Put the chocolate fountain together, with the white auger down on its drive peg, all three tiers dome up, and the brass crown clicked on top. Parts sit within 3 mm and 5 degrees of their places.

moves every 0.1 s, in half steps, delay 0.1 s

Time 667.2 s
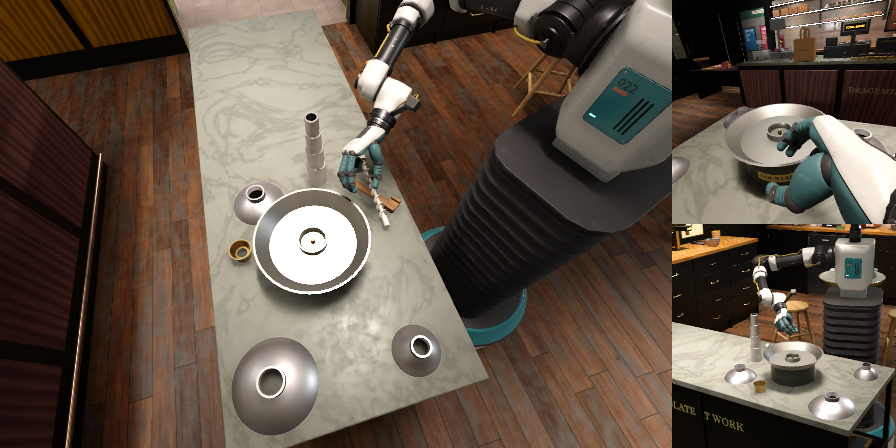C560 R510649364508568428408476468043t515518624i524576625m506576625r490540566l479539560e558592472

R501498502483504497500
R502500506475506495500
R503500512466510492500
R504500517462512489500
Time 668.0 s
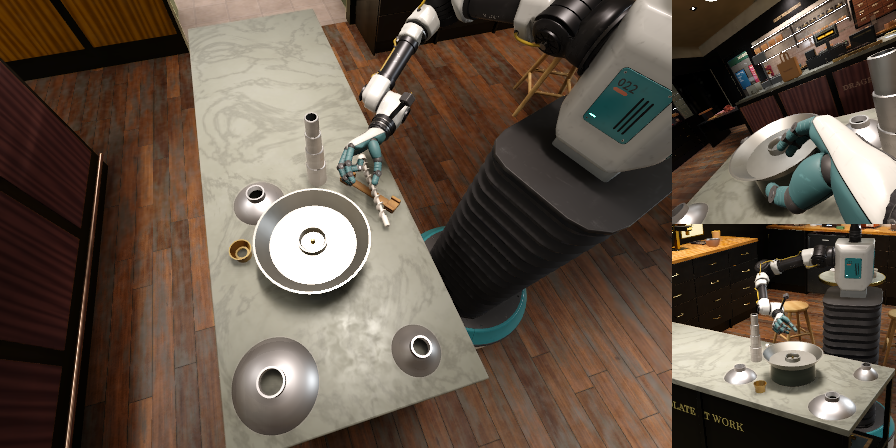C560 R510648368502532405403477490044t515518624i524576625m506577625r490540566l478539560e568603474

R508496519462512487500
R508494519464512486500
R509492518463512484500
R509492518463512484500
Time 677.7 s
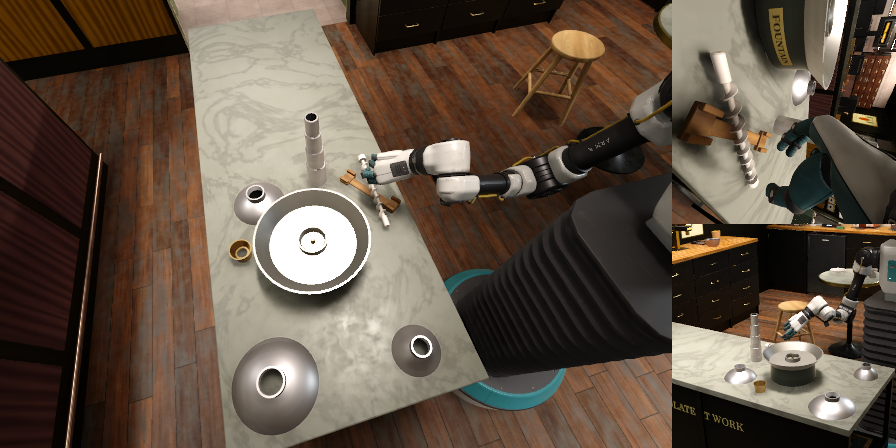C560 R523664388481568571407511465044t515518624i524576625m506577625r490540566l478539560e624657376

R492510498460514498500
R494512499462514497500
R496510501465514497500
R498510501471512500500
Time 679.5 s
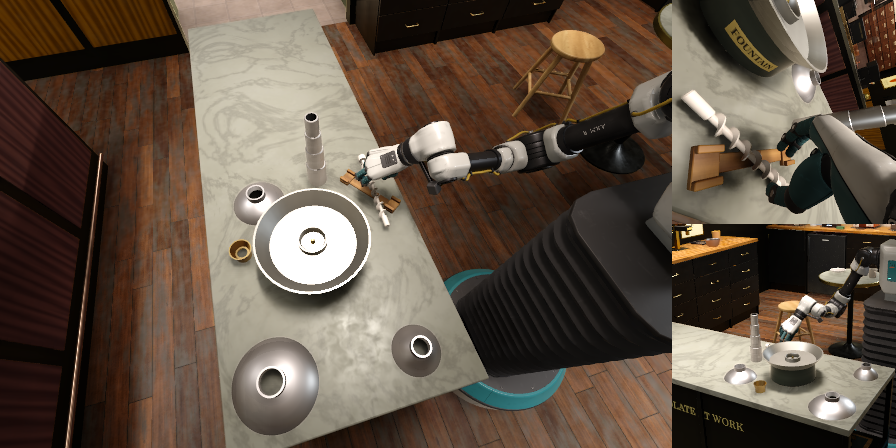C560 R520674387491592538403500478041t515519624i524575625m506575625r490540566l478539560e622651390

R502540499t500504500i500496500m500495500
R502528499t500504500i500496500m500495500
R501512497i500496500m500495500
Rt500503500i500496500m500495500
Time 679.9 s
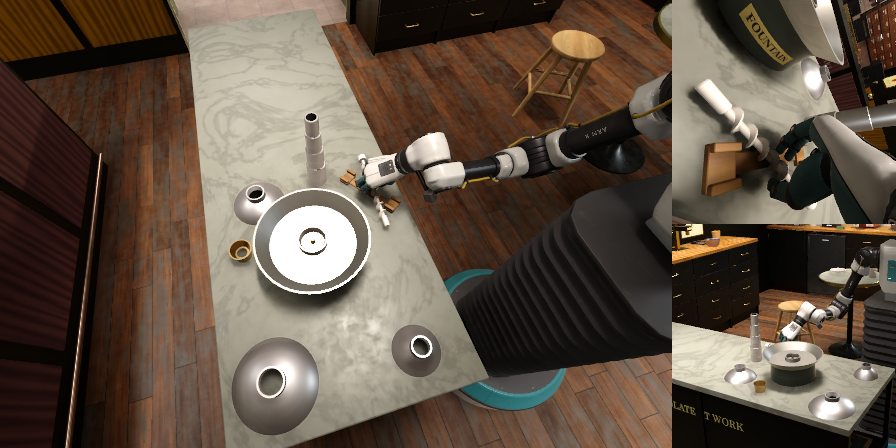C560 R520682387491592538403500478030t515524624i523570625m506569625r490540566l478539560e624653387

R502500499t500503500i500496500m500495500
Rt500504500i500496500m500495500
Rt499504500i500495500m500495500
Rt499504500i500495500m500495500
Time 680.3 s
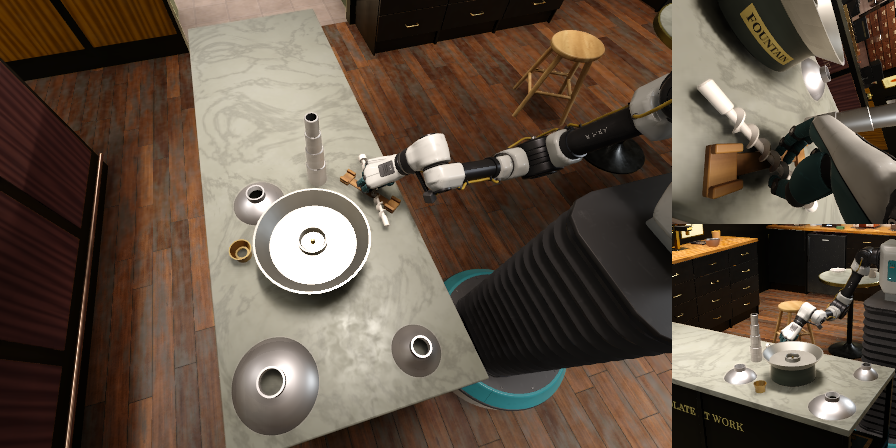C560 R520682387491592538403499478022t516528624i523567625m506564626r490540566l478539560e624653387

Rt499499500i500495500m500500499
Rt500499500i500494500
Ri500494500
Rt500502500i500497500
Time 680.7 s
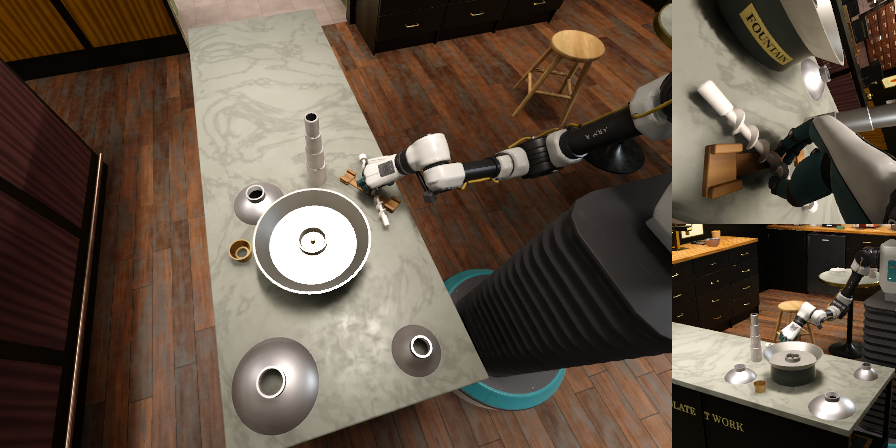C560 R520681387491592538403499478021t515526625i523562626m506563625r490540566l478539560e624653387

Rt501508498i500497498m500497499r500500499l500500499
Rt501514496i499494497m500495498r500500497l501500497
Rt501516496i499492497m500494498
R503490498499500498500m500494498r500500497l501501497
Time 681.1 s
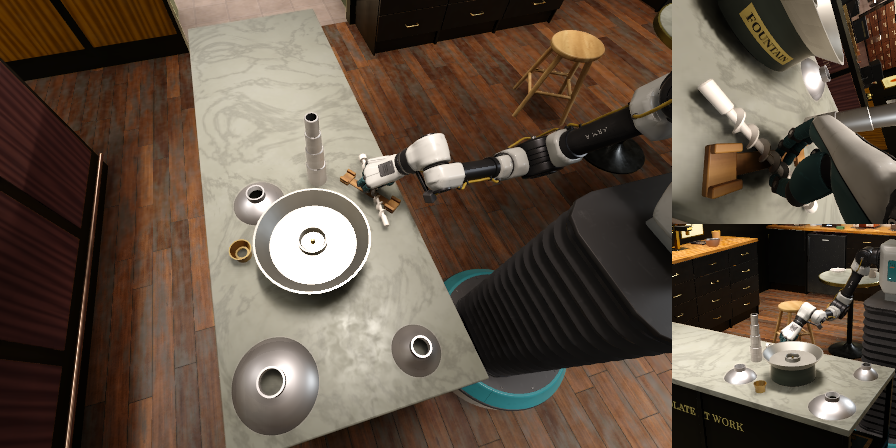C560 R520682387491592538403499478018t515529624i523563625m506562624r490540564l479539557e624653387

R503470498r500500497
R501444497492504503500t501511497m500495499r500500497l500500498
R497424492481510508500t501509498i499494499m500496499r500500497l500500498
R493410486471516510500t501510497i499493498r500500497l500500498
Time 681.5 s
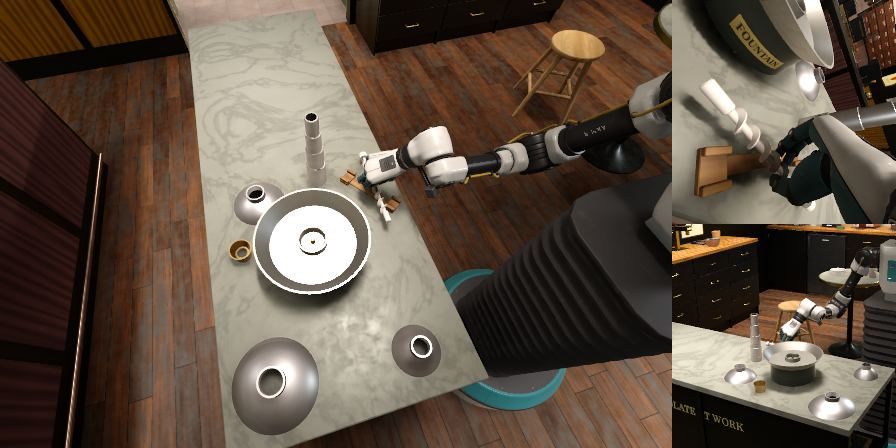C560 R520675387491593535402498479018t515529624i524562626m506562625r490540561l479540555e624652390

R488402474464518512500t501512497m500495498l500501498
R478402464463518513500t501513496i499492497m499494497r500501498l500501498
R473406456464518514500t501514496l500501498
R466408453464518514500r499501498
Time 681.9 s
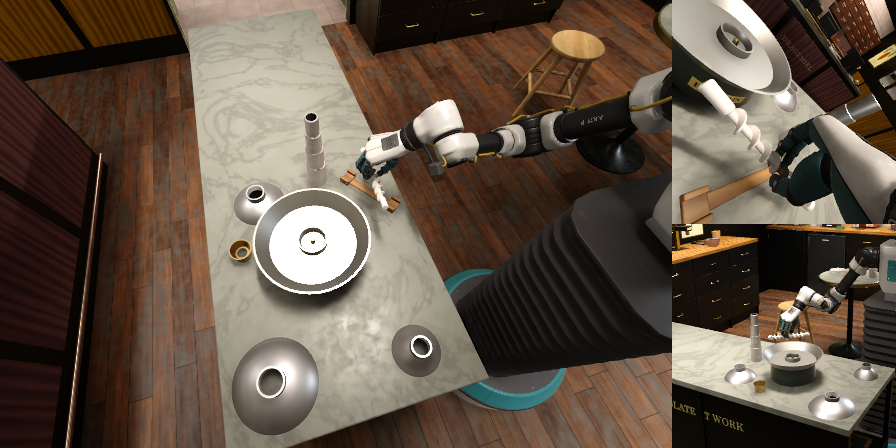C560 R516656380485598511401485495018t515529624i524562625m506561624r491541558l478541552e617645398

R463412452464518514500m500495498r499501499l500501499
R461418452463518513500
R460422450463518513500
R459426453463518513500r500502499
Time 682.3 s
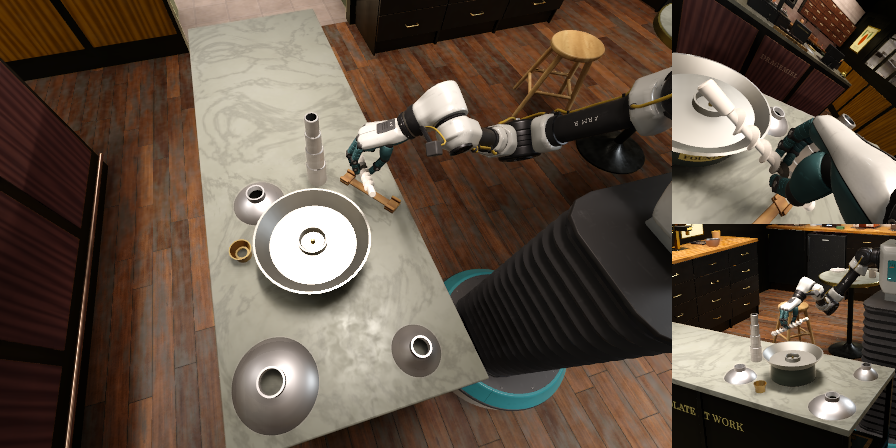C560 R508640370476597489403477511018t515529624i524562625m506561624r490542557l478542551e607644392

R458428451463518513500
R458430451463518513500
R460434450463518513500
R461440452463516513500
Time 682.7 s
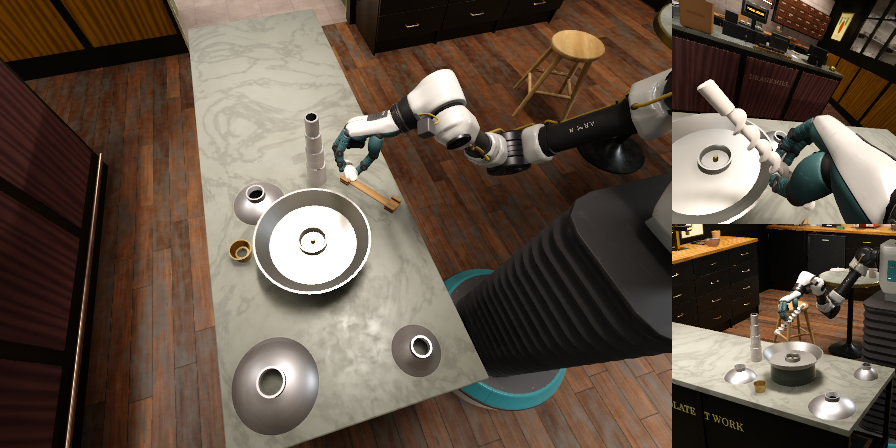C560 R499627360466589469408475529018t515529624i524562625m506561624r490543556l478542551e597644380

R461448452462516511500
R460458450462516511500
R461468449462516511500
R463478448462516508500
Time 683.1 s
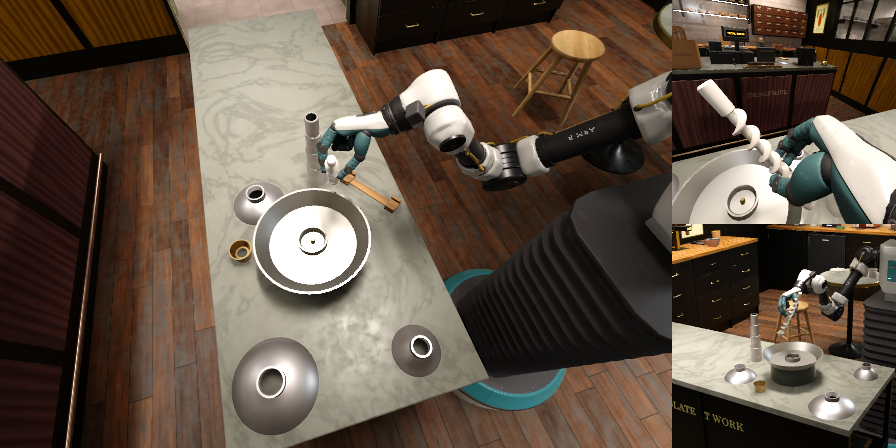C560 R490618350456575452413478545018t515529624i524562625m506561624r490543556l478542551e591643368

R467488450461514507500
R469498453461516507500
R472510458460516508500
R478522464461516507500t502510498i499495499m500497499
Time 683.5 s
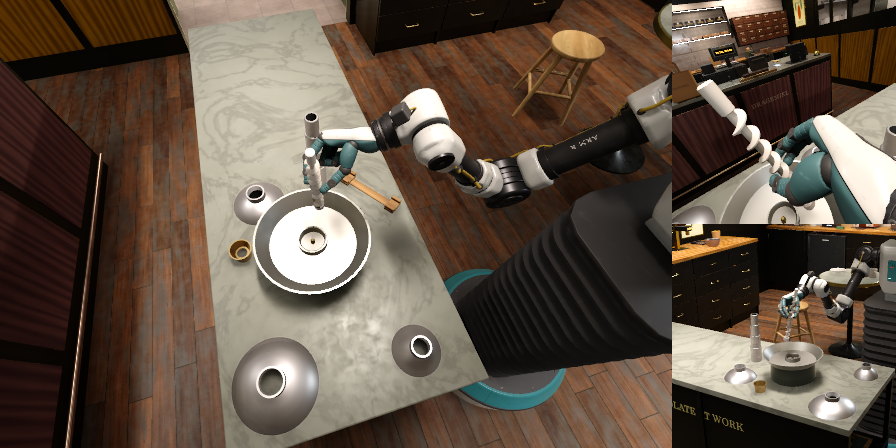C560 R483617340447559439420488558018t515529624i524562625m506561624r490543556l478542551e591644358

R487534473463516506500
R493540483470514506500m500496499
R499538491479510504500i499494498
R503530498489504502500
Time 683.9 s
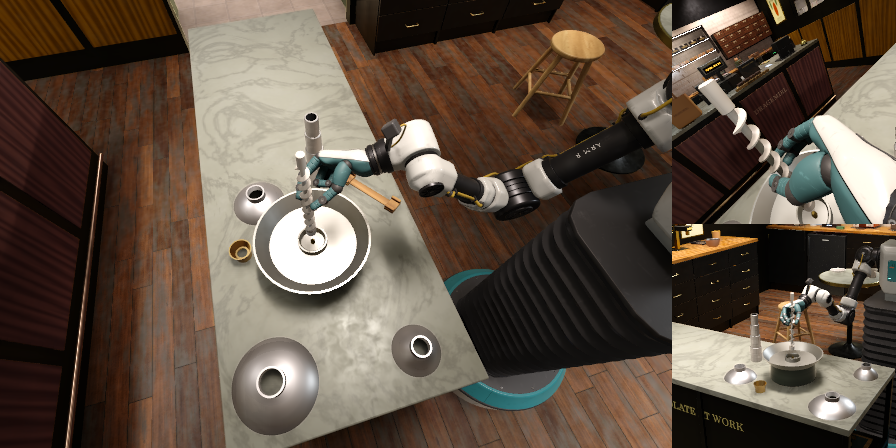C560 R480624336440544433425498566018t515529625i524562626m506562625r490543556l478542551e595647354

R503512501
hold
R502496499500500500500
hold
hold
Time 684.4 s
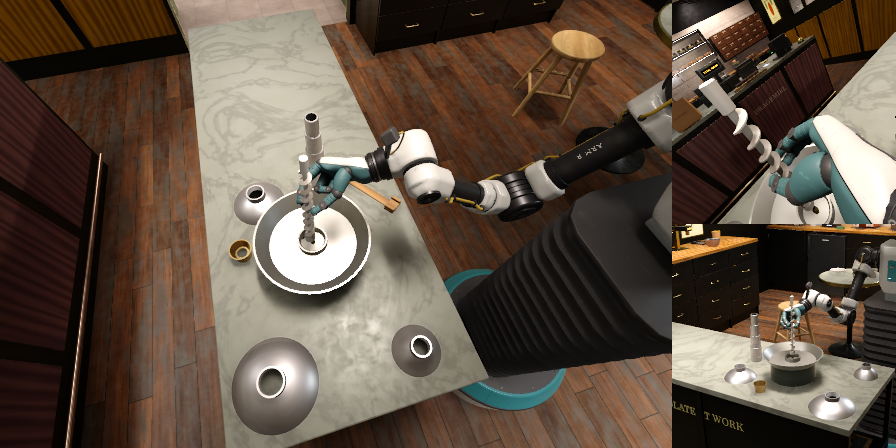C560 R480627336439542433426500567018t515529625i524562625m506561625r490543556l478542551e598649354

R502498496503500498500
R502502496506500494500
R499508496507500493500
R501514497506500494500
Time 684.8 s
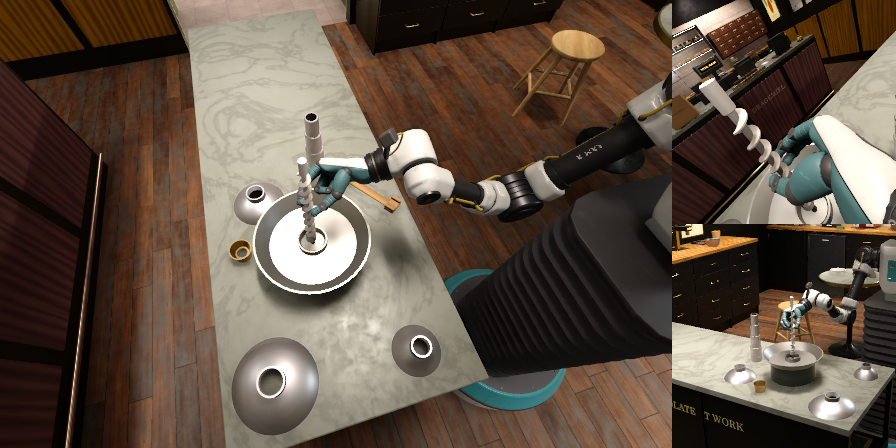C560 R480628336441546434426501567018t515529625i524562625m506561625r490543556l478542551e597648353

R501516497
R503516498502500499500
R503514498
R503512498
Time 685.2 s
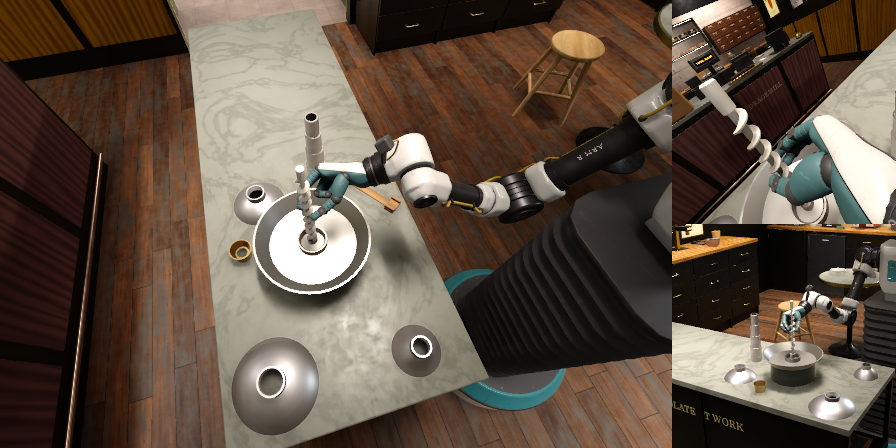C560 R480631336441548434426501567018t515529625i524562625m506561625r490543556l478542551e597649353

R502506499
hold
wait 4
R504494499
hold
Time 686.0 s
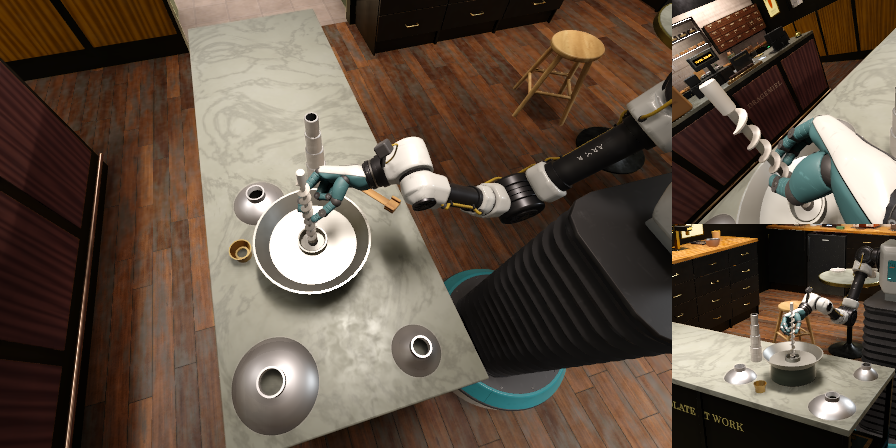C560 R480633336441548435426501567018t515529625i524562625m506561625r490543556l478542551e598649353

hold
R503496498
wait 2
R503502498
R502506499
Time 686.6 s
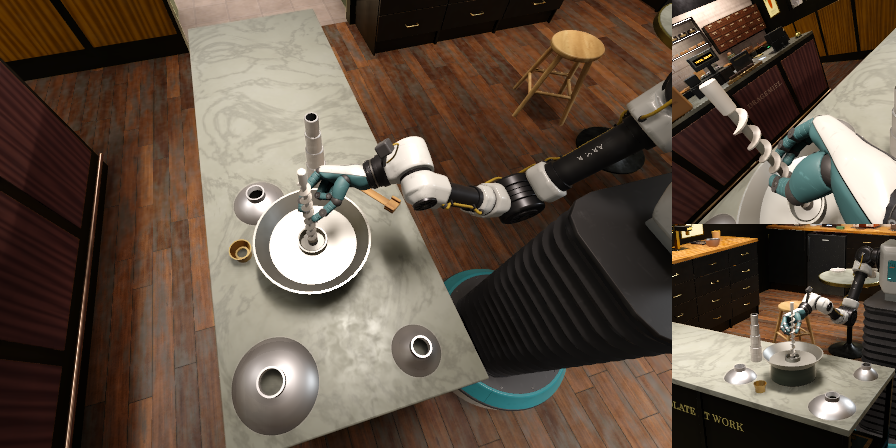C560 R480633336441548435426501567018t515529625i524562625m506561625r490543556l478542551e598649353

R502506499
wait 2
Rt501508498i499496499m500497498
Rt500503500i500499500m500499500
Rt500499500i500501500m500501500
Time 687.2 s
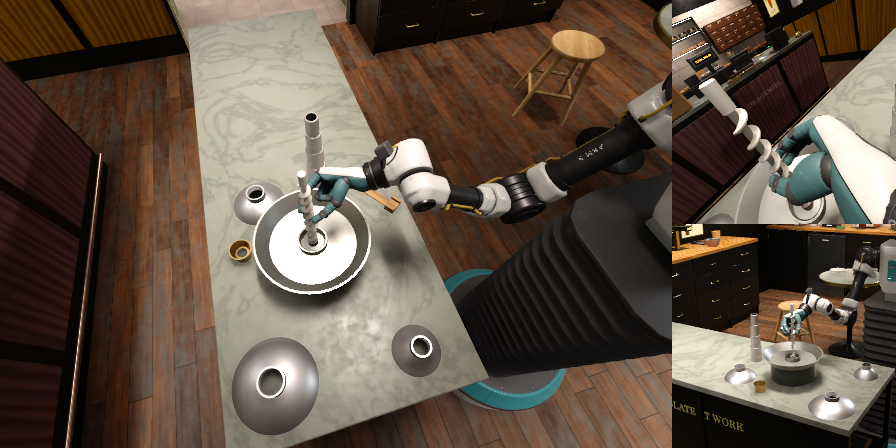C560 R480634336441548435426501567020t515527625i524563626m506562625r490543556l478542551e599650353

Rt500497500i500503500m500503500
Rt500495500i500505500m500505500
Rt500493499i500508499m500508500r500498503l500498504
Rt500496500i500506500r500499503l500499503
Rt500499499r500498506l501498505
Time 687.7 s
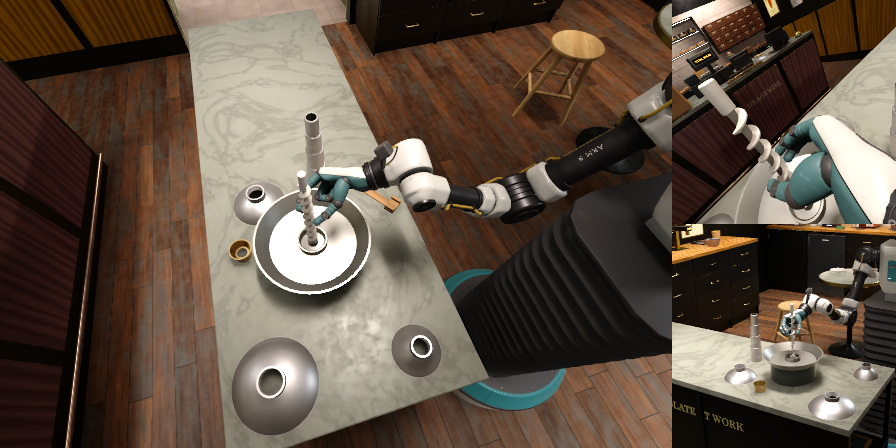C560 R480634336441548435426501567034t515521625i524570625m506570625r490542558l478540554e599650353

R504496499t500496500i500506500m500506500r500499504l500500503
R516488509t500485500i500517500m500517501l500500503
R530476523t500484500m500516500r500500502l500500502
R545464539500502500500t500489500m500511500r500500502
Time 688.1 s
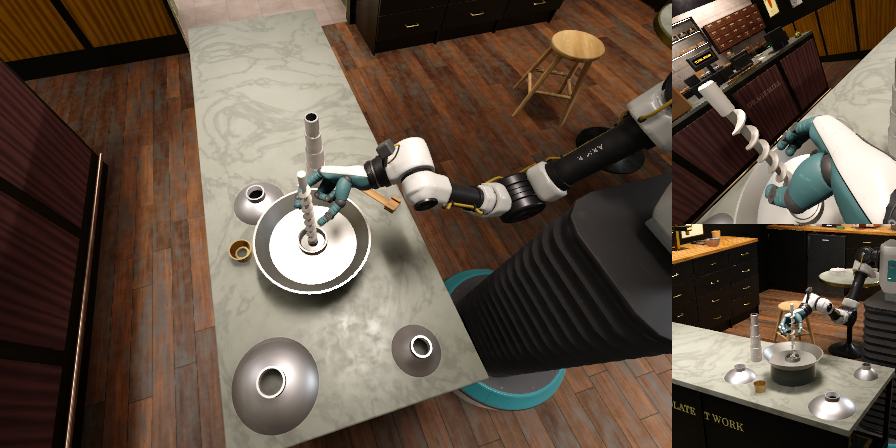C560 R483633338441548435426501567060t515510625i524585626m506585626r490541563l478540557e600650356

R556458552502504499500r500500502l501500501
R558470569503512498500r500500502l501500501
R554488584504520495500
R542512595506524494500l500499501
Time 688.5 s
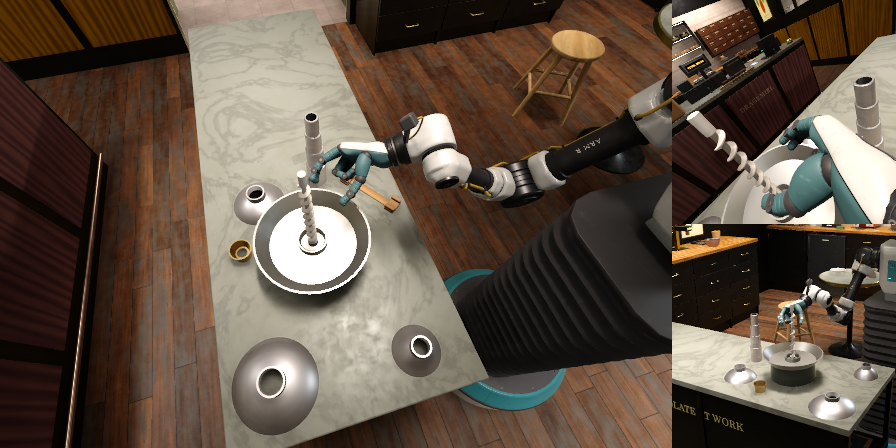C560 R492628349438549439430501571068t515505625i524588625m507588625r490541565l479540559e604652365

R534524598506526494500r500499501
R527534598507526493500
R524536597507524493500
R522538598507524493500
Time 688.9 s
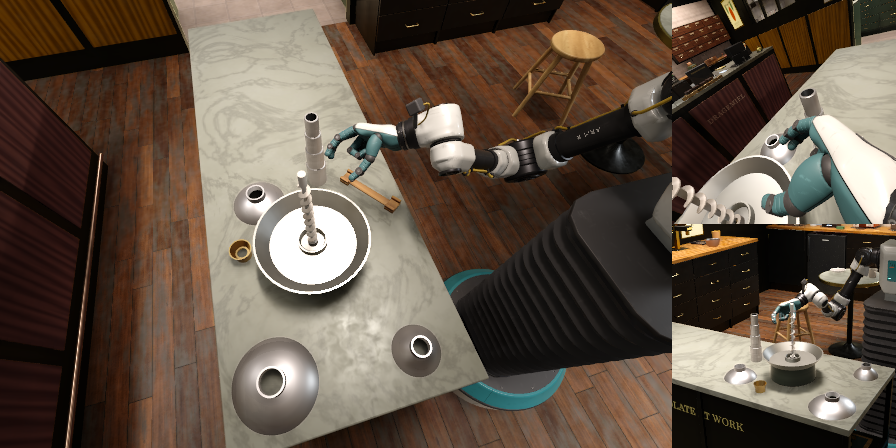C560 R497634369431554452443501582068t515505625i524588625m507588625r490540566l478539559e612651383

R519538598507524493500
R513540599507524493500
R505540598506522494500
R493542591504522495500
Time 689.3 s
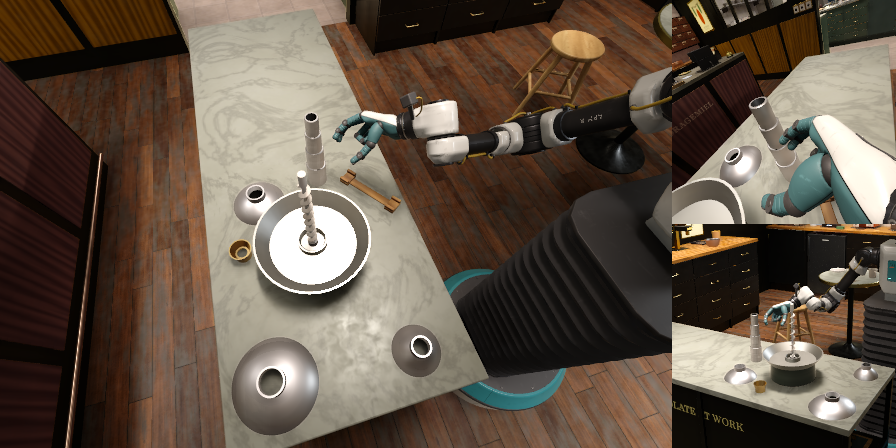C560 R500642389427560465457499590068t515505625i524588625m507588625r490540566l478539559e619645399

R483542579502520496500
R474534548501516497500
R470524520499512498500
R480510499
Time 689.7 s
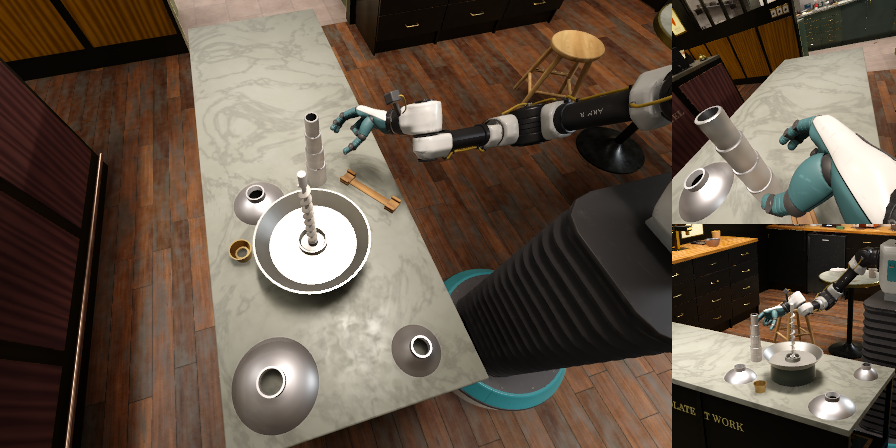C560 R496650403425562475468500595068t515505625i524588625m507588625r490540566l478539559e617643402

R492502496
hold
hold
R484506494
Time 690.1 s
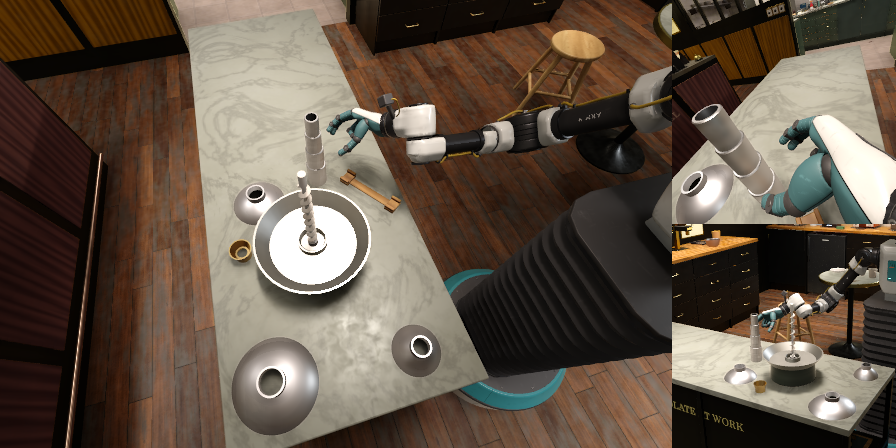C560 R494651403425562476469500595068t515505625i524588625m507588625r490540566l478539559e616643400

R465514490
R447522482t500506500i500497500m500497500r500500499
R445524479t500502500i500498500m500498500r500501500
R444524477t500508500i500496500m500495500r500501499l501500499
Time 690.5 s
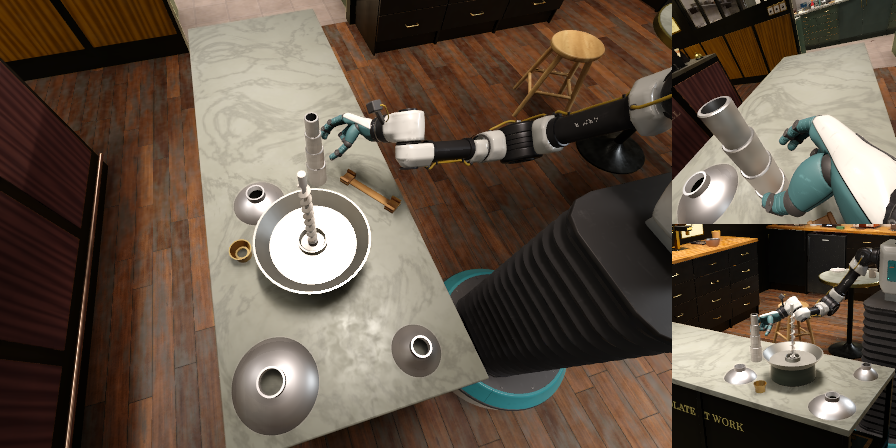C560 R487655401425562476469500595064t515508625i524586625m506587625r490540566l478539559e611645393

R448522479t500503500i500496500m500495500r500500501l501500500
R458516484t500504500i500495500m500495500
R471512488t500503500i500495500m500495500
R487504494t500503500i500495500m500495500
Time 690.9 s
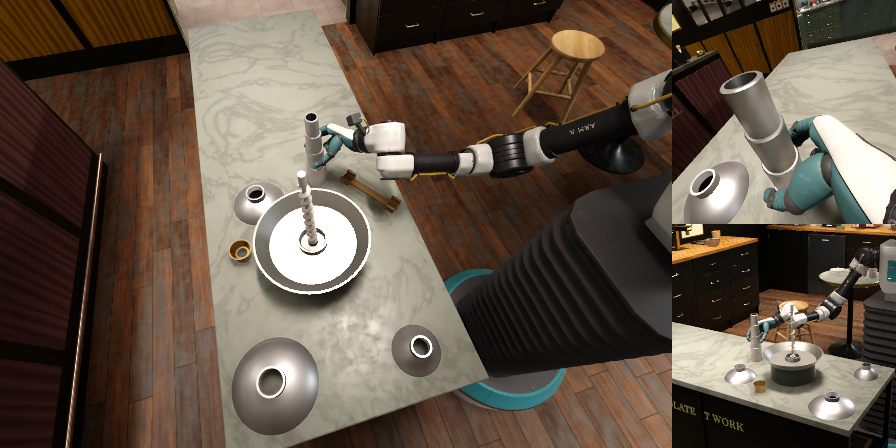C560 R477660398425562476469500595053t515513625i524581625m506580625r490540566l479539559e600646381

Rt500504500i500495500m500495500
R502496499t500504500i500495500m500495500
Rt500504500i500495500m500495500
Rt500504500i500495500m500495500
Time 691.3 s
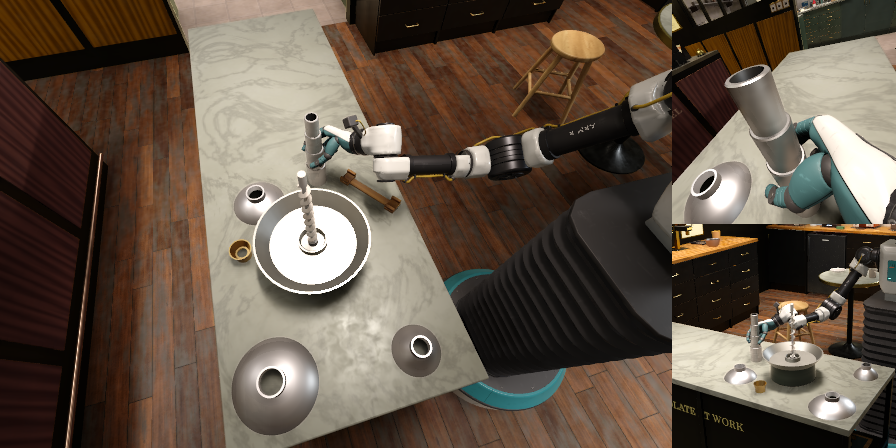C560 R476660398425562476469500595043t515517625i524575626m506575626r490540566l479539559e599645380

Rt500504500i500495500m500500499
Rt500505500i500494500m500501500
Rt500505500i500494500
Rt500500499i500494500
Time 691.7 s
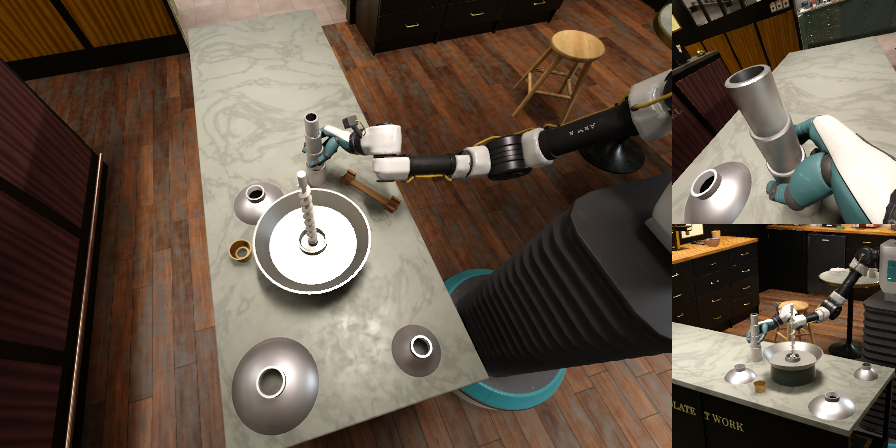C560 R476660397425562476469500595036t515521625i524568626m507576626r490540566l479539559e599645380

Rt500507499i499497499m500496499r500500499
Rt501519495i499491497m499490497r500500497l500501498
Rt502530491i498487496m499486496l500500497
Rt501524493i499490497m499490497r500500497l501500497
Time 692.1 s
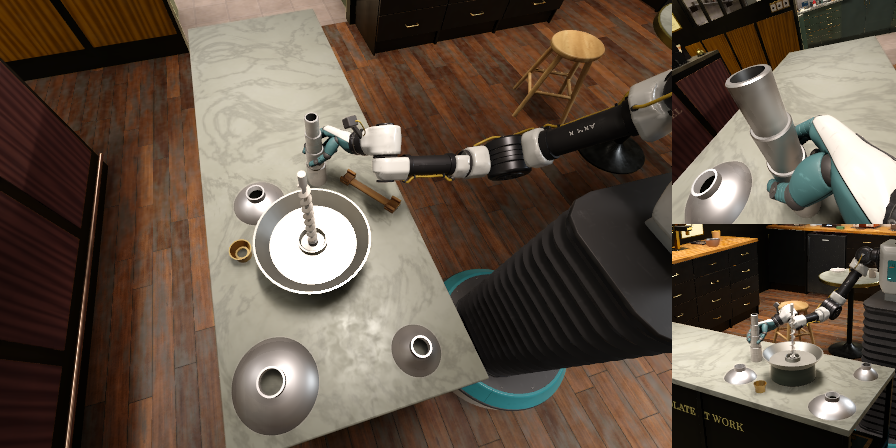C560 R476660397425562476469500595031t516523624i524565625m506573625r490540564l479539558e599645380

Rm500490497r500500497l501500498
Rt501525492i498490497m500489496l501501498
Rt500520494i499493498m500491497r500500497l500500498
Rt500520495l500500498
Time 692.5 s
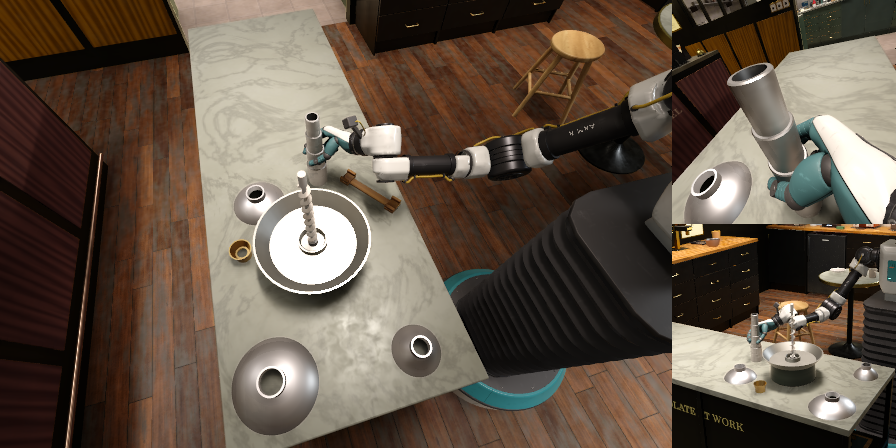C560 R476661397425562476469500595028t516525624i524564625m506572625r490541561l479540555e599645380

R504492499r500501497l500500498
Rl500501498
hold
Rr499501498l500501499
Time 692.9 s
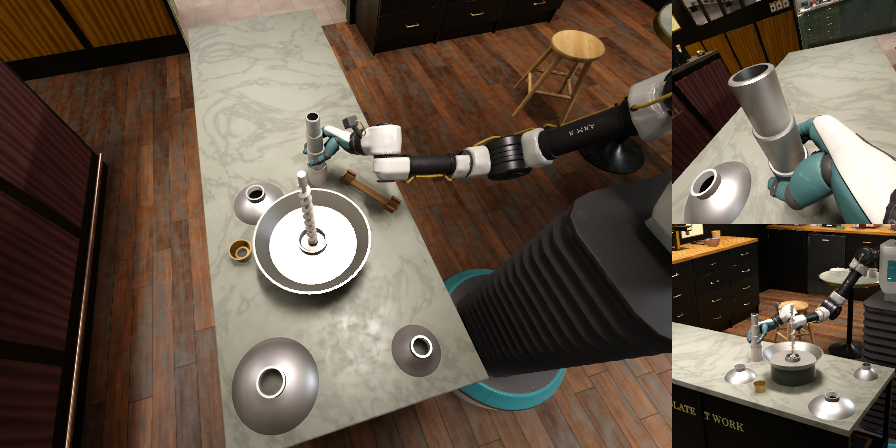C560 R476660398425562476469500595028t516525624i524564624m506573625r490542558l479540552e599645380

hold
hold
R502472499r500501499l500501499
R503448498500498500500
R499416491501494502500t501521494i499493498m500490497
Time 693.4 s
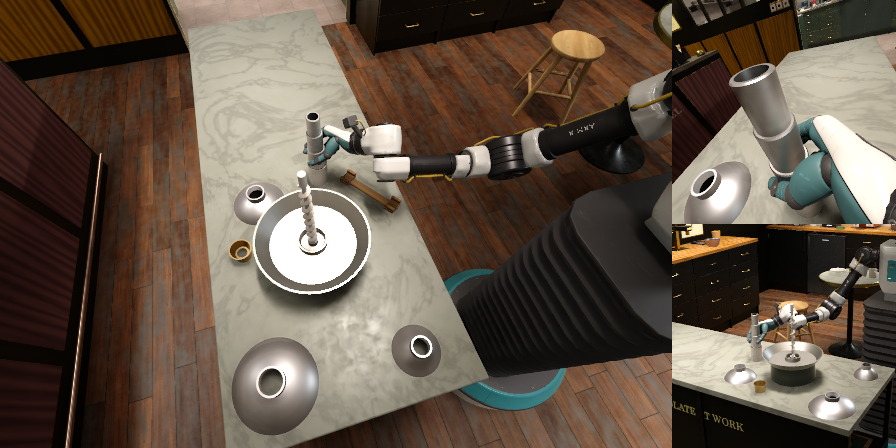C560 R476660398425562476469500595028t515525624i524564624m506573625r490543556l478541551e599645381

R499396481500492500500t502524492i498491497m500488496
R494384466500490500500t502527491i498490497m499487496
R492382455502490499500t502528490i498489497m499486495
R489386445502490499500
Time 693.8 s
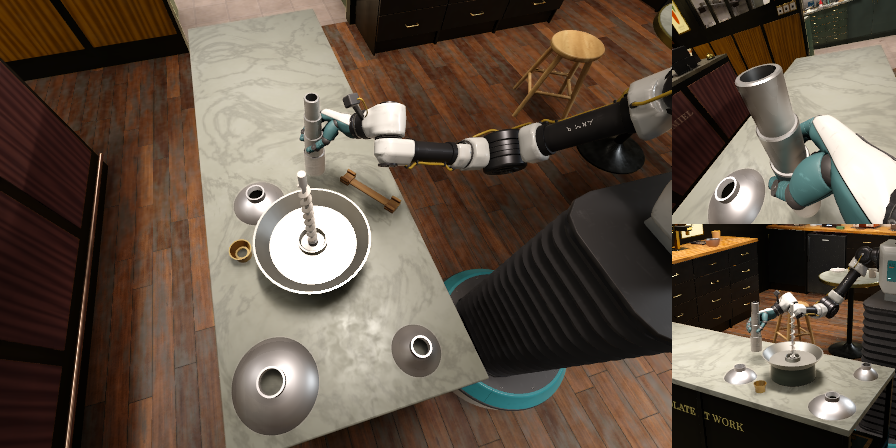C560 R475640393426561472464500593027t515526624i523564624m506573625r490544556l478542551e594641381

R490388442500488500500
R492388441500488500500
R494388441500488500500
R496388440500488500500
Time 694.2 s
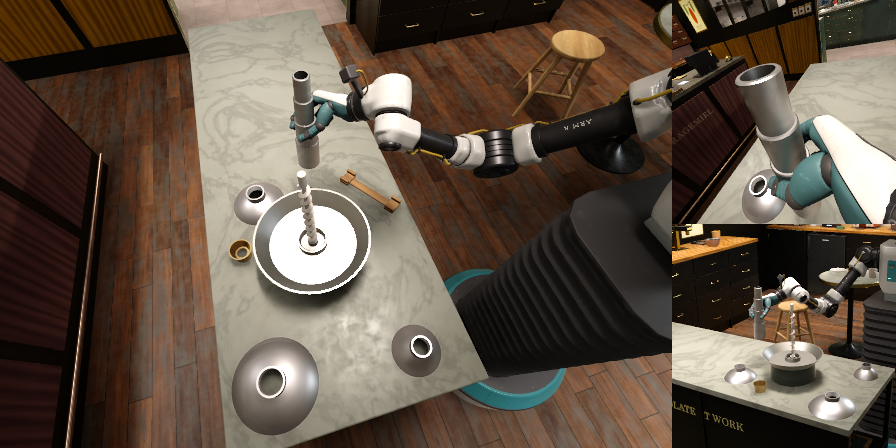C560 R473622384428562467458500591027t515526624i523564624m506572625r490544556l478542551e586637376

R495390438501488502500
R497390437501488502500
R498390436500486500500
R501392437500486500500
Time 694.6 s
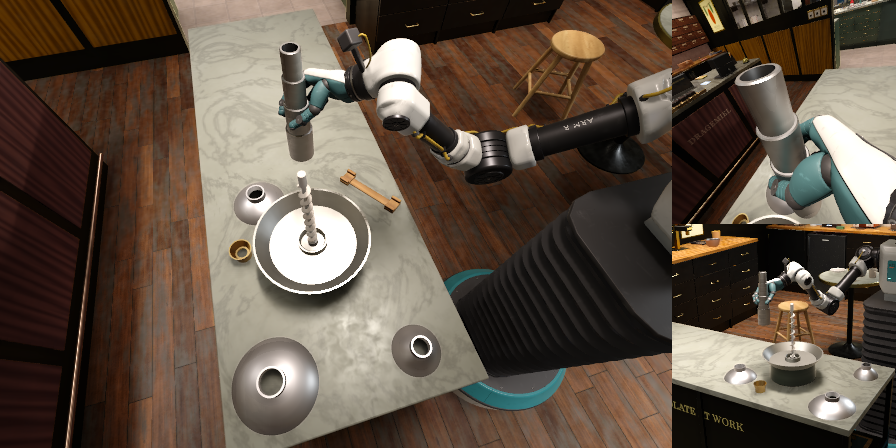C560 R471600370431561461450500587027t515526624i523564624m506572625r490544556l478542551e573626363

R503392436500486500500
R505394432502486499500
R506394429502484499500
R507400423502484499500
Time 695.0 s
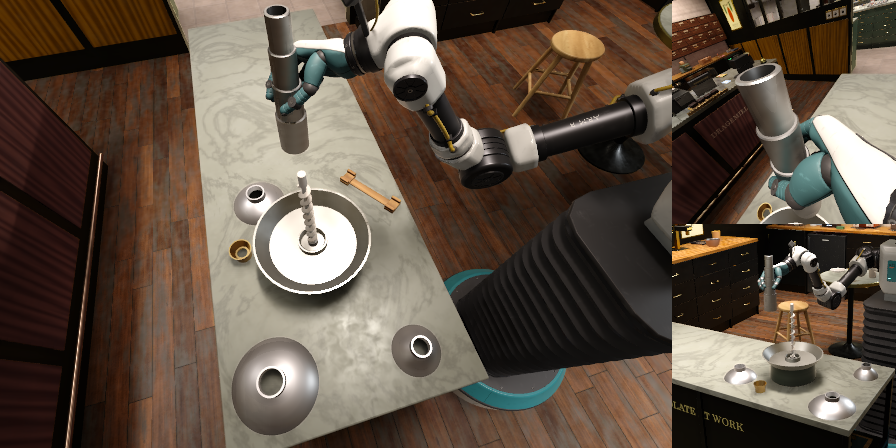C560 R471580357436562455442500582027t515526624i523564624m506572625r490544556l478542551e565613352

R508406418503484498500
R513422407507482496500
R514442399509482492500
R513476405513480487500
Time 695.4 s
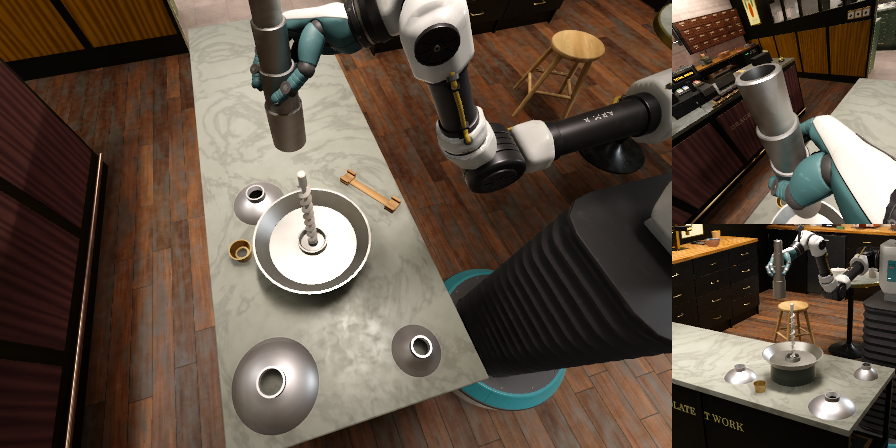C560 R472565341442564449433499574027t515526624i523564624m506572625r490544556l478542551e562600339

R511508423517482482500
R506530458515488483500
R504532485509494489500
R503520501
